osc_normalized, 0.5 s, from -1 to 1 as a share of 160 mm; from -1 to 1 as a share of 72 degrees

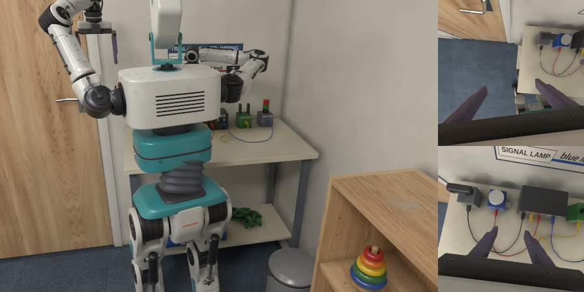R 473 -240 203, 29 -6 -96, -22 -97 -1, 70. L 484 175 421, 0 0 -100, 0 -100 0, 128. Base. Camera -1088 358 701, 82 -40 -41, -43 -90 2

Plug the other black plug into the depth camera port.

[-0.190, -0.329, 0.197, 0.000, 0.011, 0.004, -0.09, 0.000, 0.000, 0.000, 0.000, 0.000, 0.000, -1.00, 0.000, 0.000, 0.000]
